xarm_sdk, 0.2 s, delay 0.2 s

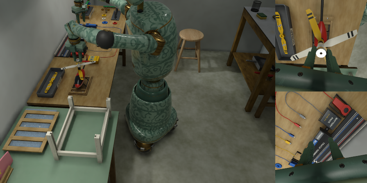R 457 -419 988, 0 0 -100, 87 49 0, 38. L 534 66 955, -1 0 -100, -87 50 1, 26. Base. Camera 550 1364 1768, -23 -73 -65, -96 28 2
right.set_servo_cartesian([457.1, -418.7, 988.1, 179.9, 0.3, 119.3])
right.set_gripper_position(294)
left.set_servo_cartesian([534.3, 65.7, 954.5, 179.6, 0.0, -120.1])
left.set_gripper_position(201)
base.move(0.0, 0.0, 0.0)

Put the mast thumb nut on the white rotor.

right.set_servo_cartesian([457.1, -418.8, 987.9, 179.9, 0.2, 119.3])
left.set_servo_cartesian([534.4, 65.3, 952.3, 179.9, 0.2, -120.1])
left.set_gripper_position(154)
base.move(-0.2, 0.0, 0.0)
